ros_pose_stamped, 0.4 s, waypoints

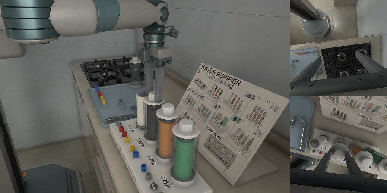R 531 -537 228, 0 0 -100, 14 -99 0, 49. L 381 414 452, 0 0 -100, 0 100 0, 128. Base. Camera 239 -1180 532, 34 85 -40, 93 -38 -1
right_pose: {position: {x: 0.5306, y: -0.5368, z: 0.2280}, orientation: {x: -0.998, y: -0.070, z: -0.001, w: 0.001}}
right_gripper: {position: 0.0488}
left_pose: {position: {x: 0.3810, y: 0.4138, z: 0.4521}, orientation: {x: 0.001, y: -1.000, z: 0.000, w: 0.001}}
left_gripper: {position: 0.1280}
base: {forward: 0.0000, left: 0.0000, turn_left: 0.000}

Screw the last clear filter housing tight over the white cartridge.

right_pose: {position: {x: 0.5306, y: -0.5368, z: 0.2380}, orientation: {x: -0.998, y: -0.063, z: 0.000, w: 0.001}}
left_pose: {position: {x: 0.3811, y: 0.4135, z: 0.4522}, orientation: {x: 0.001, y: -1.000, z: 0.000, w: 0.000}}
base: {forward: 0.0005, left: 0.0004, turn_left: 0.000}
